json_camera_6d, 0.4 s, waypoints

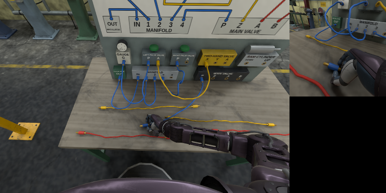R 10 151 676, -57 50 65, -13 -84 53, 12, tips 14 22 91, 14 57 92, 5 36 62, -8 34 56, -18 33 50. Base. Head 2 56. Camera 1445, 0 -56 -83
{"arm": {"position": [0.010, 0.151, 0.676], "rotation": [-0.810, -0.215, -0.546, -0.134, -0.838, 0.528], "gripper": 0.012, "thumb": [0.014, 0.022, 0.091], "index": [0.014, 0.057, 0.092], "middle": [0.005, 0.036, 0.062], "ring": [-0.008, 0.034, 0.056], "little": [-0.018, 0.033, 0.050]}, "base": [0.000, 0.000, 0.000], "head": [0.027, 0.978]}

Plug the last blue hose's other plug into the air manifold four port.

{"arm": {"position": [0.009, 0.152, 0.676], "rotation": [-0.807, -0.218, -0.549, -0.134, -0.837, 0.530], "gripper": 0.006, "thumb": [0.015, 0.024, 0.091], "index": [0.015, 0.049, 0.092], "middle": [0.005, 0.037, 0.062], "ring": [-0.008, 0.034, 0.055], "little": [-0.018, 0.033, 0.050]}, "base": [0.000, 0.000, 0.000], "head": [0.027, 0.978]}
